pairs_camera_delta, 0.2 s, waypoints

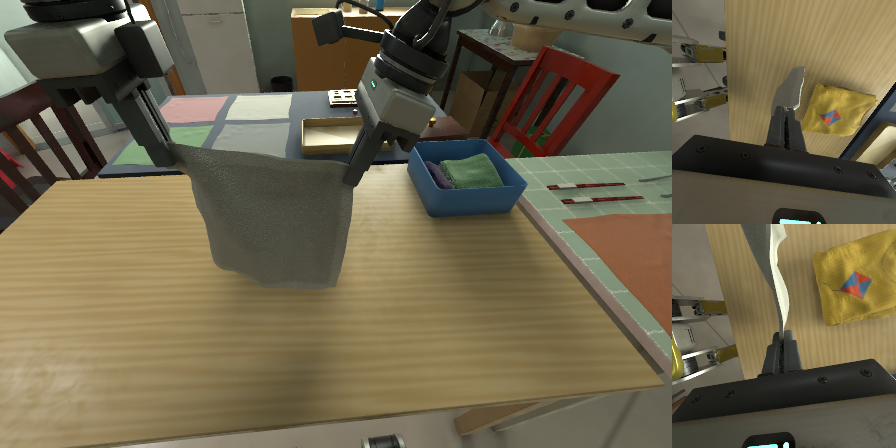R 21 -66 351, -37 68 64, -9 -71 70, 3. L -189 -79 296, 5 69 72, -8 -71 70, 3. Base. Head -6 46. Camera 1234, 0 -70 -72

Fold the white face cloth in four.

R: position x=+8 y=-4 z=-7 rotation rx=+0.5 ry=+3.2 rz=-3.1 grip=-3 | L: position x=+3 y=+3 z=+6 rotation rx=+0.0 ry=+0.7 rz=-0.7 grip=-3 | base forward=+0 left=+0 turn_left=+0.0
